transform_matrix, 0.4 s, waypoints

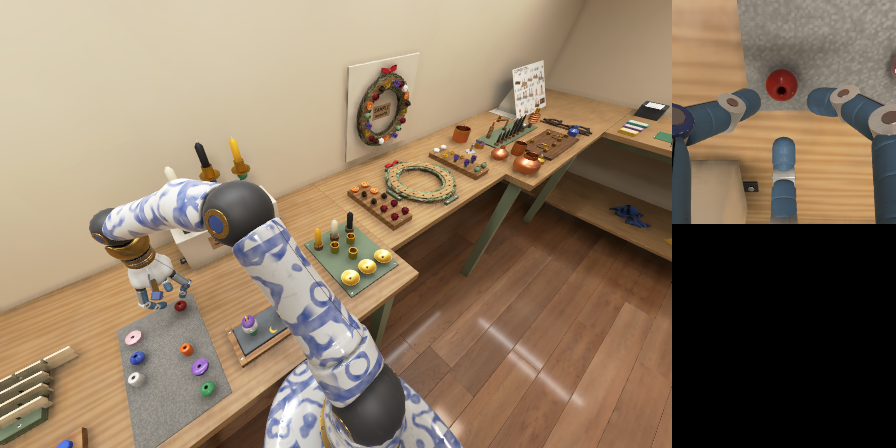R 561 228 75, 1 0 -100, 50 87 0, 38, tips 0 -27 146, 23 13 147, -23 13 147. Base. Camera 6 102 682, 58 -43 -69, -60 -80 0
matrix: -0.866 0.500 0.005 0.561 0.500 0.866 0.002 0.228 -0.004 0.005 -1.000 0.075; gripper: 0.038; thumb: 0.000 -0.027 0.146; index: 0.023 0.013 0.147; middle: -0.023 0.013 0.147
base: 0.000 0.000 0.000

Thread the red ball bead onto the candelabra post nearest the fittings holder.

matrix: -0.866 0.499 0.009 0.560 0.499 0.866 0.004 0.228 -0.006 0.007 -1.000 0.021; index: 0.024 0.013 0.147
